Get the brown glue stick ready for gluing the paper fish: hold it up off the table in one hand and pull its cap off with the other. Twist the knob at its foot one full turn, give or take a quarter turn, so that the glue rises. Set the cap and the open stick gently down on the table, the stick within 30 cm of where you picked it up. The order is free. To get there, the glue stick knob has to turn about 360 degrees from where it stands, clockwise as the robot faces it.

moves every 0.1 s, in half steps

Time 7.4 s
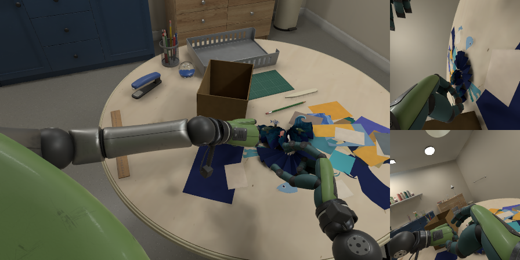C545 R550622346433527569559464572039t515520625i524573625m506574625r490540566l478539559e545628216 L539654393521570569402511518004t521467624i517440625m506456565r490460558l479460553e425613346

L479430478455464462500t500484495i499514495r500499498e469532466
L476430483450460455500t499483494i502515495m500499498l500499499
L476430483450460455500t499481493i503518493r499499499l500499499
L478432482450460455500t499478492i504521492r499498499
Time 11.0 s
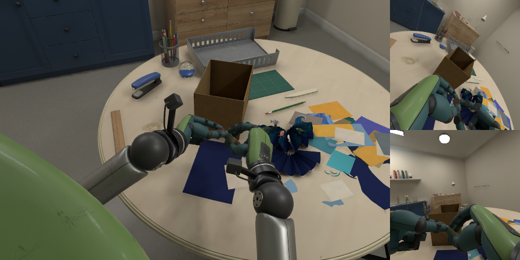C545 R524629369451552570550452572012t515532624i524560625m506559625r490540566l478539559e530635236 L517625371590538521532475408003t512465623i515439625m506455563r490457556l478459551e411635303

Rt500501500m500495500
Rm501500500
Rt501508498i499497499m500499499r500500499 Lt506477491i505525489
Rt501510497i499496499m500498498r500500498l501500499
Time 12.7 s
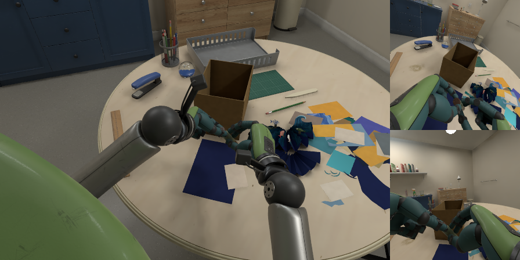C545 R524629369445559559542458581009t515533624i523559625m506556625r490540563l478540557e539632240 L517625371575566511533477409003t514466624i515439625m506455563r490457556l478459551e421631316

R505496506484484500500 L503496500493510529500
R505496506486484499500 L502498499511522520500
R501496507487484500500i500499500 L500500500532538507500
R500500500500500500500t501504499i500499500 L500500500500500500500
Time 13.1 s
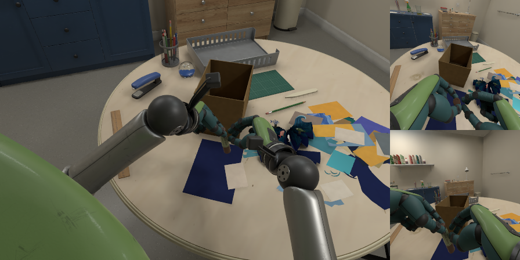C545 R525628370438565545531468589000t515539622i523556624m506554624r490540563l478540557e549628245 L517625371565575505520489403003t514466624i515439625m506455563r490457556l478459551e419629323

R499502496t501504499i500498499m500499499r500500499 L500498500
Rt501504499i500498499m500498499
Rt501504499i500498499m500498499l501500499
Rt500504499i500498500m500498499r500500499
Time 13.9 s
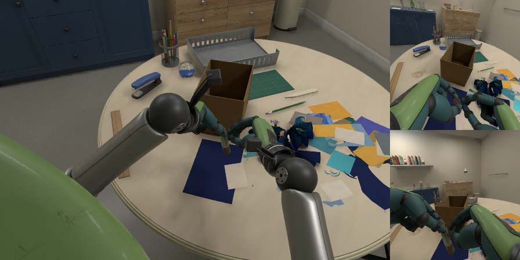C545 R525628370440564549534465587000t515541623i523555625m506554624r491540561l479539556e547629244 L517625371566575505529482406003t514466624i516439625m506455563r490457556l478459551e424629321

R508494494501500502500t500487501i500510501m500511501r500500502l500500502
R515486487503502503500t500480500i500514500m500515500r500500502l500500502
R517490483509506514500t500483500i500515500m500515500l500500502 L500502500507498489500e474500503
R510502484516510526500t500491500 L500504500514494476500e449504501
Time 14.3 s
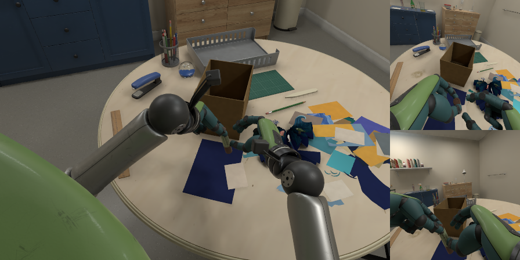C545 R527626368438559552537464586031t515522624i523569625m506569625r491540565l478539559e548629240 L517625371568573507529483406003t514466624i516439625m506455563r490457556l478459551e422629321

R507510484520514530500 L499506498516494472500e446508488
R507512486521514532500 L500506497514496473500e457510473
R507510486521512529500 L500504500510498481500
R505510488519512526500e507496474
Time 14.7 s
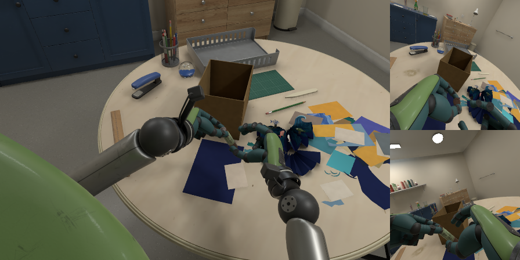C545 R528627365433535565553463576039t515520624i523573625m506574625r490541566l478539560e547630232 L518625372579558516529487405003t514466624i516439625m506455563r490457556l478459551e413631317

R505508493508510516500e496500485
R502504499e496502495 L500498500
R500500500501500502500
R500500500
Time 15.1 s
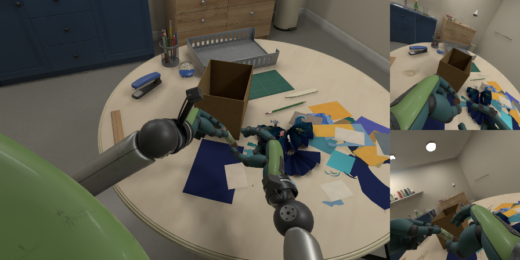C545 R529628364433527569559464572039t515520624i523573625m506574625r490541566l478539560e547630230 L518625372580558517529487405003t514466624i516439625m506455563r490457556l478459551e413631317

hold
hold
R487508513502498499500t500503500i500499500m500498500
R475514526t500502500m500499500
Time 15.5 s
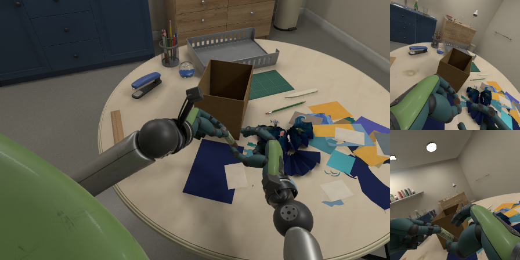C545 R528629365433527569559463572038t515520624i523573625m506573625r490541566l478539560e547630231 L518625372580558517529487405003t514466624i516439625m506455563r490457556l478459551e413631317

R469514531t501513498i500494499m500494498r500500499l501500499
R473512527502500499500t500502500i500498500m500498500r499500500l501500500
R484506516t501508498i500496499m500496499l500500499
R495502504500500500500t502522493i499489497m499489497r500500498l500500498
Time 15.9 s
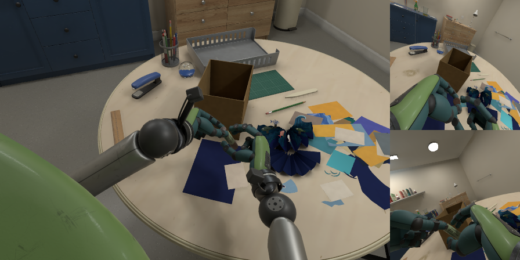C545 R523631371433527569558462572027t515527624i523569625m506570625r490540565l479539559e542632236 L518625372580558517529487405003t514466624i516439625m506455563r490457556l478459551e413631317

Rt500502500i500499500m500499500r500500501l500499500
R500500500t501509498i500495500m500495499r500500499l500500499
Rt500498501i500502501m500500501r500500501l500500501
Rt501516495i499493498m500491497r500500498l500500499
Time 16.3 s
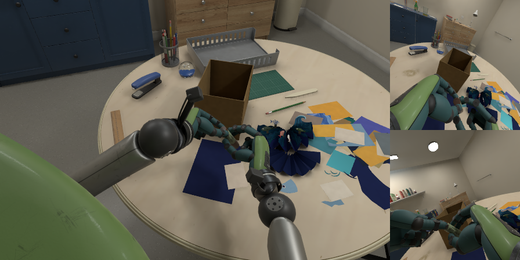C545 R523631371433527569558462572016t516534622i523565625m506565624r490540565l478539558e543631236 L518625372580558517529487405003t514466624i516439625m506455563r490457556l478459551e413631317

Rt503530485i498485494m499485493r500500497l501500497
Rt504535481i498482493m499482491
Rt505535480i498481493m499481491r500500497
Rt505535481r500500497l501501498
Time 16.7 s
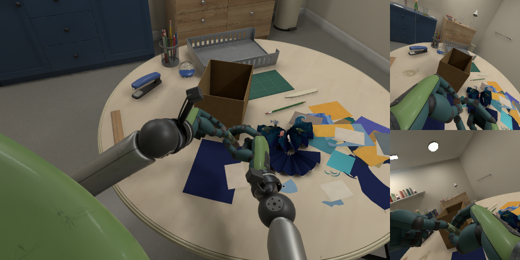C545 R523631371433527569558462572012t516537622i523563624m506564624r490540562l479539556e543631236 L518625372580558517529487405003t515466624i516439625m506455563r490457556l478459551e413631317

Rt505534481m499480491l501501498
Rr500501497l500501498
hold
Rr500501498l500500498
hold
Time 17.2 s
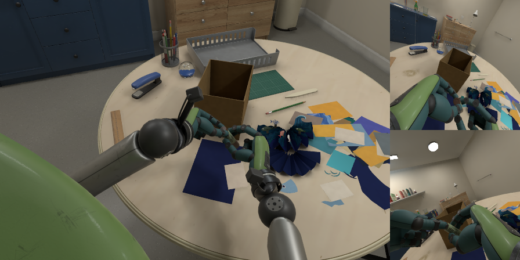C545 R523631371433527569558462572012t516536622i524563624m507564624r490541558l479540552e543631236 L518625372580558517529487405003t515466624i516439625m506455563r490457556l478459551e413631317

hold
Rt505535480m498481491r500501498l500501499 L500500500498500507500
R501500502498496501500 L503498500495500519500
R503500503497492500500 L506496501494500528500
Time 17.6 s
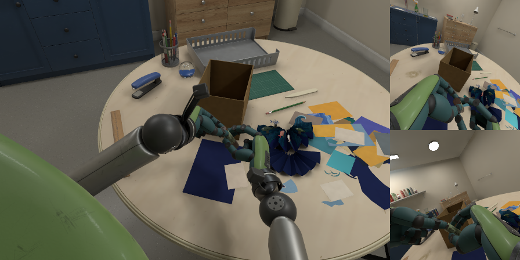C545 R523631371431527567557463573012t516536622i524563624m505563624r490542556l478541551e543631237 L518625372574565516530488405003t515466624i516439625m506455563r490457556l478459551e415631319

R504498502494490499500 L504496499494500531500
R503498503492486499500 L503496500494500531500
R504498502490482498500 L503498500493500532500
R504498502490482498500 L504498502493500532500
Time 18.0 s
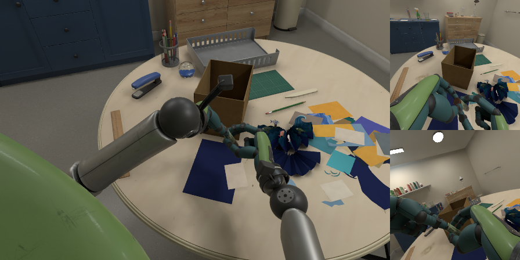C545 R523631371425531559549466580012t516536622i523563624m505563624r490542556l478541551e550629239 L518625372560579512533490406003t516466624i516439625m506455563r490457556l478459551e425627325

R504498502490482498500 L506498501494500531500
R504496502490480498500 L503498500502512527500
R504496502490480498500 L500500500516534516500
R503498503490482498500 L498500501528556508500
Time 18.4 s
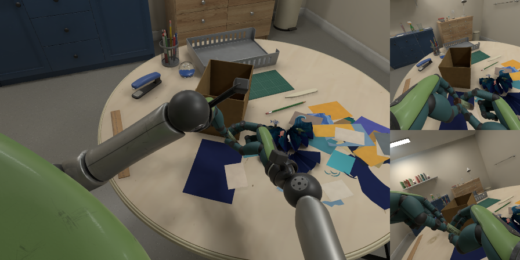C545 R523631370418537544535472589012t516536622i524563624m505563624r490542556l478541551e556625243 L518625372545589509517501402003t516465624i516439625m506455563r490457556l478459551e428624330

R501500504489482499500 L500502500536572506500
R500500503490482498500 L502500499539580507500
R500498503490482498500 L499498498539582507500
R501498502492482499500 L499498498542584507500
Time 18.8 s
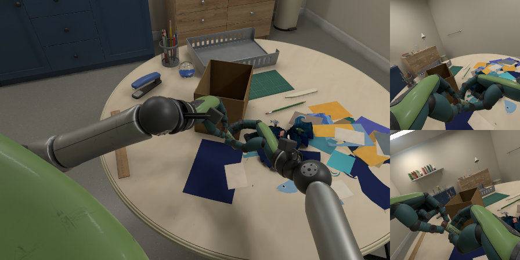C545 R523631371413541529522479595012t516536622i524563624m505563624r490542556l478541551e560622249 L518624372544589509460529413003t516465624i516439625m506455563r490457556l478459551e408619339

R503498503492484499500 L502498499542584507500
R501498504490482498500 L499500498540584508500
R501498504490482498500 L499500498539584507500
R501498504492484499500 L499500498539584507500
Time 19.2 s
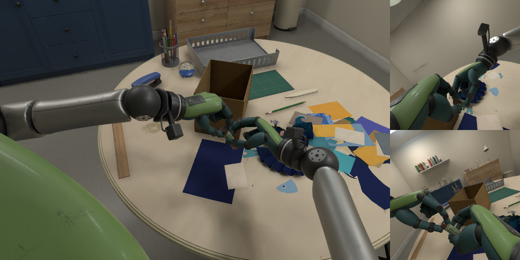C545 R523631371411543515509485598012t516536622i524563624m505563624r490542556l478541551e563618255 L519624372543590510417544466003t516465624i516439625m506455563r490457556l478459551e393602354

R501498504492484499500 L499500498539584507500
R502498506490482498500 L496508508545580510500
R502498506490482498500 L491508530531558516500
R501496504492482499500 L492502509505552519500
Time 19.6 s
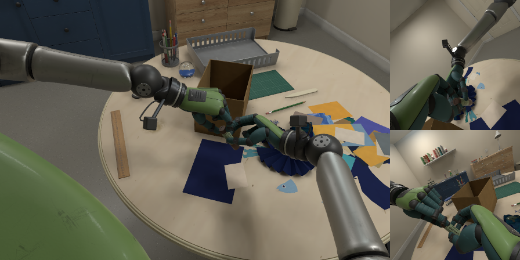C545 R523631371410544500496492600011t518538622i523566625m504563624r490542556l478541551e565615262 L518625374541591511410538521003t518465624i516439625m506455563r490457556l478459551e395571370

R501496502493482498500 L496494485511578514500
R503496503492482496500 L499494483551614502500
R505496506490484498500 L501496492569626492500
R504500507490484498500 L503496497561614496500
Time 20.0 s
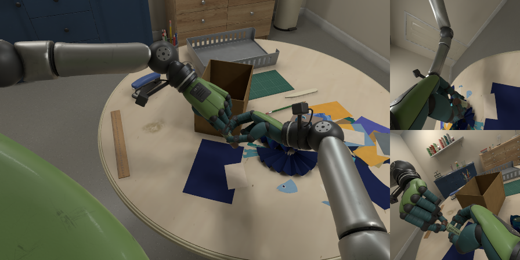C545 R523631371412545485482498598012t517537622i524564625m505564625r490542556l478541551e565611270 L518624372546588511450515585003t515466624i516440625m506455563r490457556l478459551e404575371

R501502504490484498500 L502498499547592503500
R498502504490482498500 L502498499542584507500
R498500504490482498500 L502498499542582510500
R498500504490484498500 L503498500543582508500
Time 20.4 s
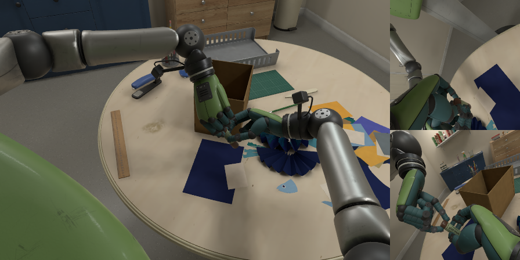C545 R523631371416545470469505595012t517537622i524564625m505564625r490542556l478541551e564606279 L518624372548587510510484598003t516466624i516440625m506455563r490457556l478459551e419572372

R497500503490484498500 L502498499543584508500
R498500504490482498500 L502498499543582508500
R498500504492482499500 L503500500543582508500
R498500504493484498500 L503500500542580510500
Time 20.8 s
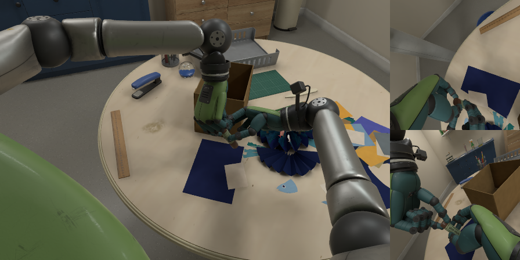C545 R522631372421543457457512590012t517537622i524564625m505564625r490542556l478541551e561600288 L518624372548587508564459565003t516466624i516440625m506455563r490457556l478459551e431565373

R498500501492484496500 L502500499539576509500
R498500501493486498500 L502500499534566506500
R498500501494490499500 L500502500525550502500
L502500499517532502500
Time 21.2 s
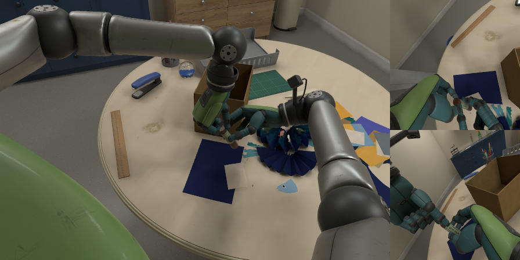C545 R522631371425542448450516585011t517537622i524565625m505564625r490542556l478541551e558595295 L518624372548588506584453525003t516466624i516439625m506455563r490457556l478459551e436561372

R500498503499498498500 L500500500507514502500
hold
R500500500 L501502502
hold
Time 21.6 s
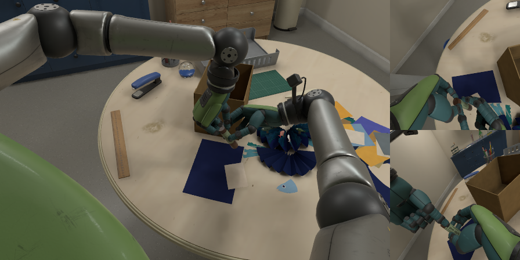C545 R522631372426542447449517585011t517537622i524565625m505564625r490542556l478541551e557594296 L518624372547588506586453518003t516466624i516439625m506455563r490457556l478459551e436560372

hold
Rt503532483i497481493m501482491r499501500 L499500498t501485495i502515495
Rt503528486i497483494m501484492 L496494498t500497499i500503499
Rt502526488i498485495m500485493 L485474497t500501500i500499500
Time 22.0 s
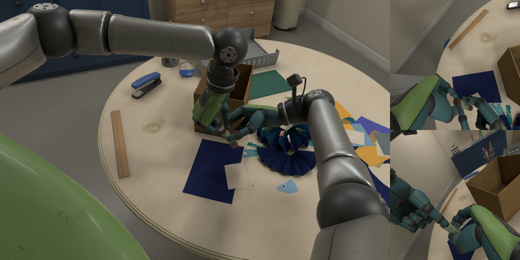C545 R522630372426542447449517585012t517537622i523564625m507564625r490543556l478541551e557594296 L518623372547588506586453518005t516467624i515438625m506455563r490457556l478459551e436560372

Rt502524489i498486496m499486494 L475454498500494500500t500502500i500499500
Rt501523489i499487495m499487494 L470448499494474499500t500502500i500499500e471474509
R500500500503500500500t501523490i498487496 L470454501487450500500t500509500i500492500m500500502r500501502l500501503
R497498503516498497500t501522491i498488496m499488495 L474462503483434501500t500511500i500490500m500501507r500502506
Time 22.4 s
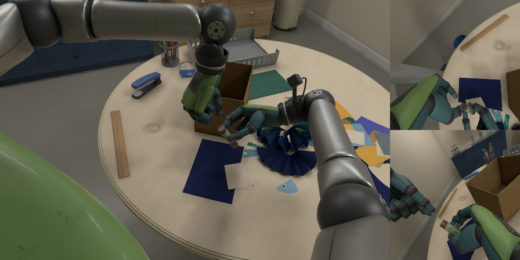C545 R522631372426543448449515585012t517537622i523564625m506563625r490543556l478541551e558594296 L511612372545588513578454543012t515472624i515434625m506455564r490458557l478459553e430556374

R493498501532494495500 L475470505482426500500m500501505r500501505l501503504
R492494499549492491500 L478472505482424500500m500500506l501501505e463500505
R490494500562492490500t501521491m500489495 L479470507482424500500m500500506r500502503e460496505
R489494499568490491500i499489496 L479470507482424500500r500502503e457498504
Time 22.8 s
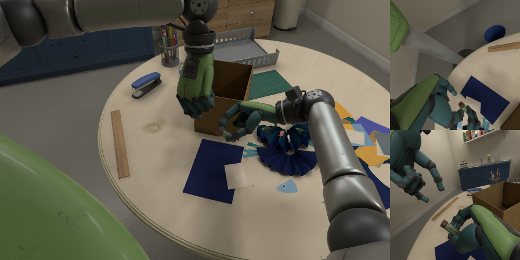C545 R521630372432565466445485582012t517536623i523565625m506563625r490543556l478541551e561600289 L506606374535591523541463584021t515478624i515428625m507456572r490460563l478461558e422556375

R489494499569490490500 L478472508479424499500r500501503l500500502e453502503
R487496497571490488500 L478472508480424498500e449500501
R487498497571490488500 L479474507482426500500r500499502e450498500
R487498497571490488500 L487480506484436500500
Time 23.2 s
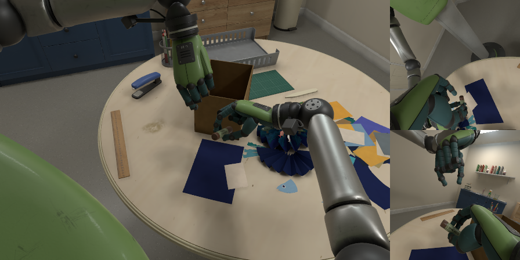C545 R518630373440580501436451560012t517536623i523565624m506563625r490543556l478541551e562607279 L501600375521594525489476597021t515479624i515428625m506456574r490460565l478461559e411555375

R489498496571490488500 L494488505486446499500l501500500
R488498495570492484500 L500496503489456499500
R486496496567494478500 L501500502490464500500
R486494496564498471500 L504502502493466501500
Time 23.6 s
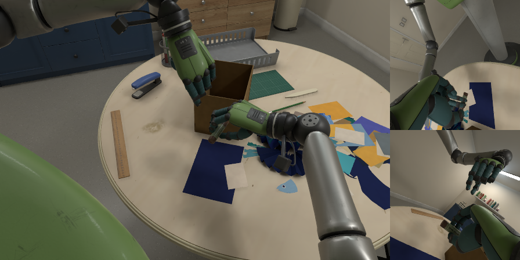C545 R516629374450577540426438526012t517536623i523565624m506563625r490543556l478541551e559615270 L501599376514596523458485589021t515479624i515428625m506456574r490460566l479461559e406556375

R485492497563500466500 L507504502492466499500
R486492496562502465500e493524457 L508506501492468499500e489498499
R487494497562504465500 L510506500492468499500
R486496496563504463500 L511506501492466499500
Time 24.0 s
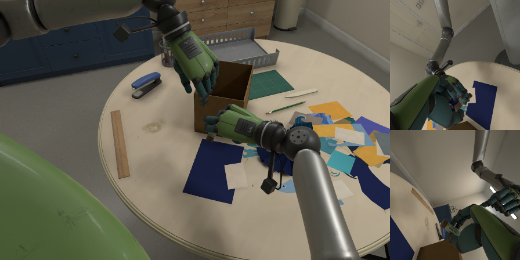C545 R514626374471560575411454502012t517536623i523565624m506563625r490543556l478541551e556621260 L503600376508598519437490577021t515479624i515428625m506456574r490460566l479461559e404557375

R485496497562502465500t500521491i499490497 L510506502493466501500
R486496499560502463500 L510506502493468501500
R487496500563504463500 L510506500492468499500
R488496502560504466500 L508508501492466499500
